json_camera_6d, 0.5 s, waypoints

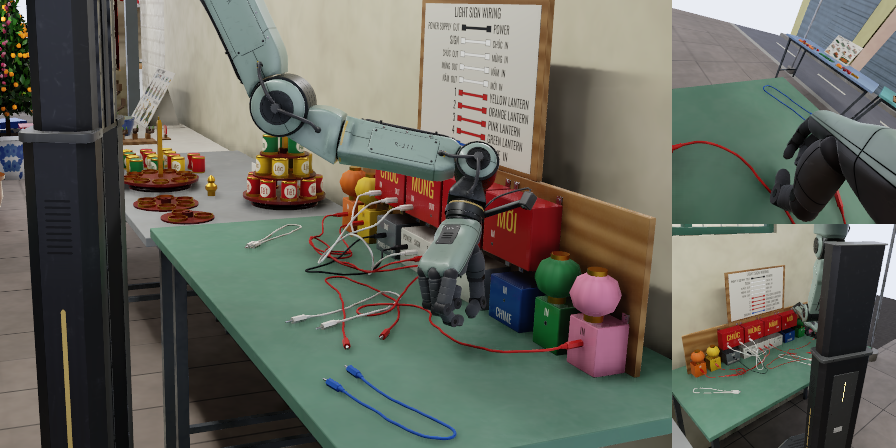R 205 157 1463, 17 97 17, -66 24 -72, 9, tips 22 37 128, 24 77 131, 8 52 90, -13 49 79. Base. Camera 546, 2 -97 -23
{"arm": {"position": [0.205, 0.157, 1.463], "rotation": [0.734, -0.009, -0.679, -0.658, 0.237, -0.715], "gripper": 0.009, "thumb": [0.022, 0.037, 0.128], "index": [0.024, 0.077, 0.131], "middle": [0.008, 0.052, 0.090], "ring": [-0.013, 0.049, 0.079]}, "base": [0.000, 0.000, 0.000]}

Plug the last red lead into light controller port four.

{"arm": {"position": [0.116, 0.151, 1.539], "rotation": [0.258, 0.074, -0.963, -0.966, 0.047, -0.255], "gripper": 0.009, "thumb": [0.022, 0.037, 0.128], "index": [0.024, 0.077, 0.131], "middle": [0.008, 0.053, 0.090], "ring": [-0.013, 0.048, 0.079]}, "base": [0.000, 0.000, 0.000]}
